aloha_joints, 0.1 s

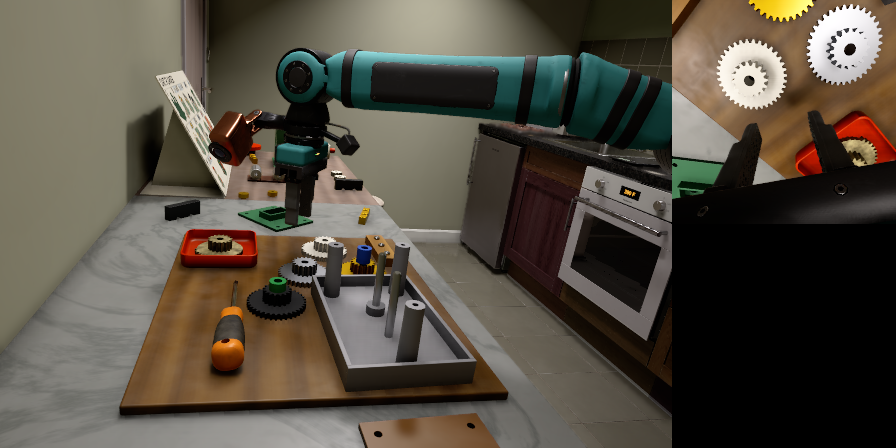R joints 19 23 70 0 87 -1, 844 -261 87, 1 0 -100, 30 95 1, 47. Camera 775 509 334, 0 -95 -32, -100 -4 9
[0.324, 0.394, 1.216, 0.006, 1.520, -0.017, 0.42]

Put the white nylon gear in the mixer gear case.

[0.356, 0.326, 1.331, 0.003, 1.476, -0.049, 0.42]
